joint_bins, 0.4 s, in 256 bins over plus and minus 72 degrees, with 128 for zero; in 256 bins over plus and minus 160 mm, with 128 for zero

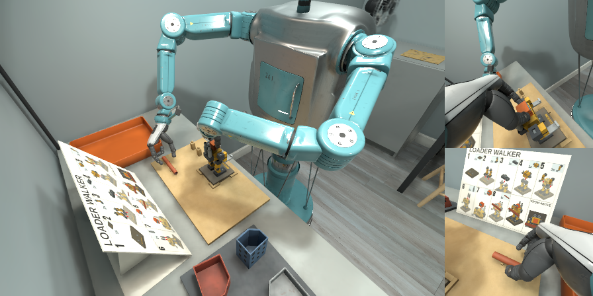R joints 104 32 -145 88 154 8 3, 560 -152 859, -7 53 -85, 100 3 -6, 25, tips 15 19 124, 15 75 125, 6 44 74. L joints 76 24 -74 89 101 -68 -30, 430 -2 969, -23 -3 -97, 1 100 -3, 10, tips 16 -29 124, 16 -63 125, 7 -45 63. Torso joints 324. Base. Camera 736 489 1465, -42 -61 -67, -80 60 -4

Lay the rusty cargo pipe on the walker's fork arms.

128 128 128 128 128 128 128 67 128 128 128 128 128 128 128 128 128 126 128 127 128 127 130 127 0 128 128 128 128 128 128 128 128 128 128 128 128 128
